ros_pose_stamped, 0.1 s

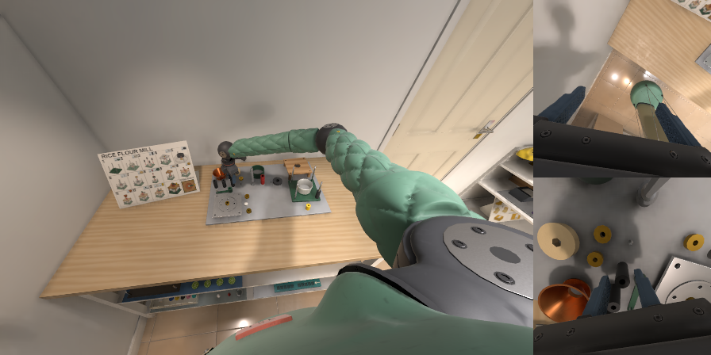R 878 -176 69, 0 0 -100, -98 -18 0, 38. L 588 557 633, 0 0 -100, 0 -100 0, 110. Base. Head -26 45. Camera 137 -32 811, 63 -32 -71, -44 -90 1
right_pose: {position: {x: 0.8779, y: -0.1755, z: 0.0689}, orientation: {x: 0.769, y: -0.639, z: -0.001, w: 0.000}}
right_gripper: {position: 0.0376}
left_pose: {position: {x: 0.5882, y: 0.5569, z: 0.6327}, orientation: {x: 1.000, y: 0.000, z: -0.001, w: 0.000}}
left_gripper: {position: 0.1100}
base: {forward: 0.0000, left: 0.0000, turn_left: 0.000}
head: {pan: -0.457, tilt: 0.779}

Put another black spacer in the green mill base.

right_pose: {position: {x: 0.8782, y: -0.1754, z: 0.0683}, orientation: {x: 0.769, y: -0.639, z: -0.001, w: 0.000}}
right_gripper: {position: 0.0000}
left_pose: {position: {x: 0.5886, y: 0.5569, z: 0.6326}, orientation: {x: 1.000, y: 0.000, z: 0.000, w: 0.000}}
